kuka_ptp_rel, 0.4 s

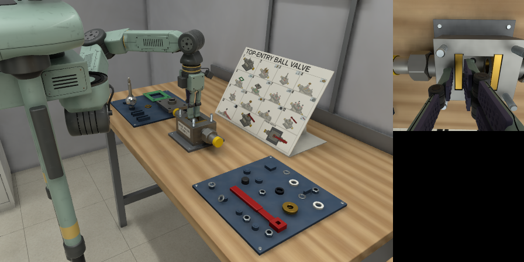R joints -73 108 72 125 66 94 -56, 587 43 89, 0 1 -100, 1 -100 -1, 15. Torso joints 587. Base. Camera 73 -834 534, 46 76 -46, 85 -52 0

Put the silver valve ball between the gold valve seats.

PTP_REL {A1 -0.20, A2 0.59, A3 -1.13, A4 -0.55, A5 -1.08, A6 0.70, A7 0.27}
GRIP(26.0)
